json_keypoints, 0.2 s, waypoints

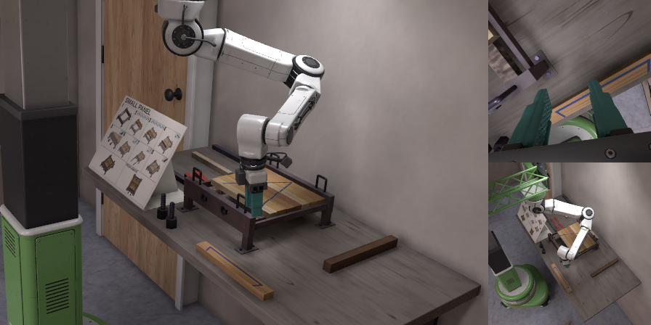R 365 -335 171, 13 0 -99, -39 -92 -5, 45. Base. Camera -605 -1427 842, 60 72 -35, 78 -62 8
{"arm": {"points": [350.1, -336.0, 289.9, 378.1, -305.6, 172.7, 352.6, -365.4, 169.2]}, "base": [0.0, 0.0, 0.000]}

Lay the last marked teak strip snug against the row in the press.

{"arm": {"points": [333.6, -350.0, 272.1, 365.7, -324.0, 154.8, 325.0, -374.7, 150.5]}, "base": [0.2, 0.1, 0.000]}
